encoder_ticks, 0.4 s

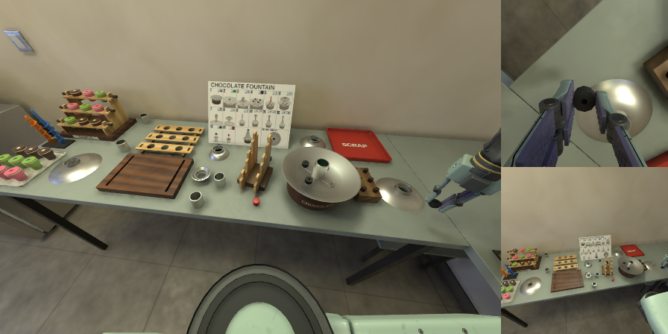R joints 91 100 -82 69 -85 99 20, 583 -515 124, 3 -3 -100, 64 77 -1, 23. Torso joints 617. Base. Camera 236 10 549, 70 9 -71, 12 -99 0
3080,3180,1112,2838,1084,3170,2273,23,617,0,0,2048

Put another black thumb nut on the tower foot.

3093,3215,1172,2978,1136,3200,2233,15,616,0,0,2048
